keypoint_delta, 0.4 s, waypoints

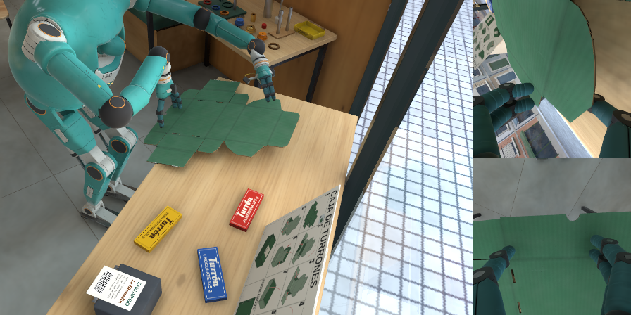R -161 945 1162, 14 99 -6, 34 1 94, 111, tips 0 -64 146, 12 63 146, -12 64 147. L 222 882 1196, 29 52 -80, 21 79 58, 46, tips 0 32 130, 12 -31 131, -12 -31 131. Base. Camera 959, 7 70 71, 100 -10 0

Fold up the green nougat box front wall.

R558474478536494490535490491t500500500i500500500m500500500 L500500501t500500500i500499500m500499500 B500500500
